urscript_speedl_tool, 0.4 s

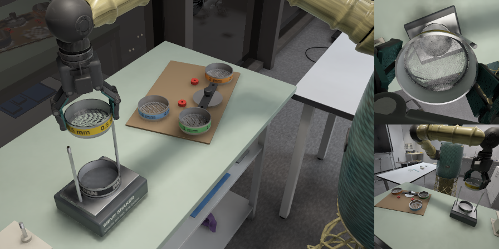R -213 576 725, 1 100 0, 94 -1 33, 101. Base. Camera 860, 0 64 77, 100 -1 0

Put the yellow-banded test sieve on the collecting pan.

speedl(in_tool([-0.002, -0.002, 0.072, 0.00, 0.00, 0.00]), a=5)
rq_move(43)
set_base([0.000, 0.000, 0.000])
